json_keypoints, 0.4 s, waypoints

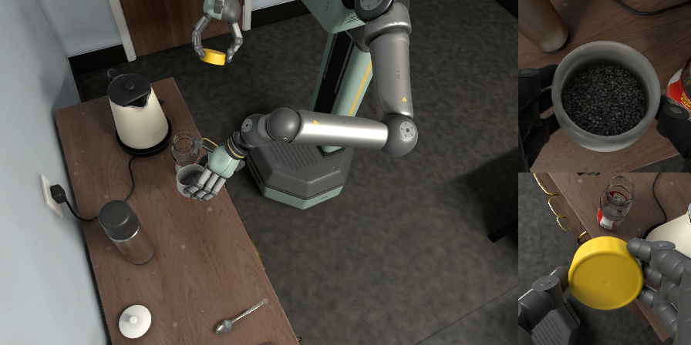R 497 132 322, 40 41 -82, 85 -50 17, 59, tips 0 -37 145, 23 27 146, 0 39 147, -23 33 147. L 654 378 145, 68 -11 -73, -38 -90 -22, 80, tips 0 50 145, 23 -43 147, 0 -48 147, -23 -41 147. Camera 749 860 1009, -26 -44 -86, -90 42 5
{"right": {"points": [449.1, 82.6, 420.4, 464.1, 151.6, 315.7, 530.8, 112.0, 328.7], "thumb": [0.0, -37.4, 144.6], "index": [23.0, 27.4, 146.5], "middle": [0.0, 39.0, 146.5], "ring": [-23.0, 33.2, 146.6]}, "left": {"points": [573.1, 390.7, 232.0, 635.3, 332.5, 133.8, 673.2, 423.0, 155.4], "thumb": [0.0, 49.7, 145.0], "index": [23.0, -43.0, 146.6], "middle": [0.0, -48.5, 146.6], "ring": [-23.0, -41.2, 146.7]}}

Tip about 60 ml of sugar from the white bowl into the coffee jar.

{"right": {"points": [448.7, 82.4, 420.4, 470.0, 147.7, 317.0, 524.2, 115.5, 327.6], "thumb": [0.0, -12.7, 138.8], "index": [23.0, 14.4, 143.4], "middle": [0.0, 25.4, 144.7], "ring": [-23.0, 19.1, 144.2]}, "left": {"points": [563.5, 367.4, 275.8, 612.4, 325.1, 166.0, 660.2, 389.5, 195.8], "thumb": [0.0, 22.7, 142.0], "index": [23.0, -26.7, 144.8], "middle": [0.0, -34.2, 145.8], "ring": [-23.0, -25.8, 144.8]}}
